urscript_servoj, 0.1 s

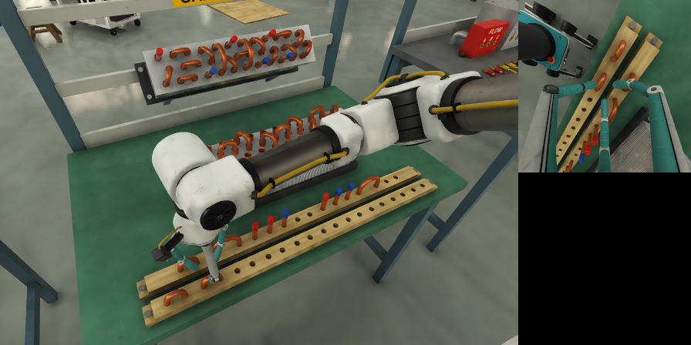R joints 55 16 -94 110 53 -89 96, 392 81 44, 0 0 -100, 100 -1 0, 38, tips 0 -25 200, 22 13 200, -22 12 200. Torso joints 443. Base. Camera 85 134 620, 62 -34 -70, -46 -89 2
servoj([0.9606, 0.2842, -1.6431, 1.9152, 0.9285, -1.5522, 1.6691])
rq_move(200)
set_thumb([0.000, -0.025, 0.200])
set_index([0.022, 0.013, 0.200])
set_middle([-0.022, 0.012, 0.200])
set_torso([0.443])
set_base([0.000, 0.000, 0.0000])

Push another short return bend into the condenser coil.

servoj([0.9536, 0.2846, -1.6485, 1.9061, 0.9163, -1.5403, 1.6637])
